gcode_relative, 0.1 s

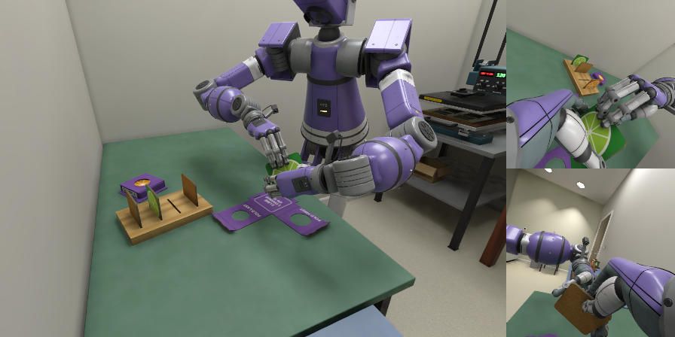R 473 51 193, 15 58 -80, 67 54 51, 0, tips 16 37 124, 21 53 126, 4 52 125, -13 49 121. L 475 68 160, -79 -51 -34, -61 72 33, 96, tips 15 11 123, 21 -103 125, 4 -105 125, -13 -101 121. Base. Camera 1069 348 491, -75 -49 -44, -55 84 0

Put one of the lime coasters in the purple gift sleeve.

T1 G91 G1 X0.0 Y0.0 Z0.0 A0.0 B0.0 C0.0 S0.0
T2 G91 G1 X0.0 Y0.0 Z0.0 A0.0 B0.0 C0.0 S81.7
T2 M100 (ring) 0.0 1.6 0.0
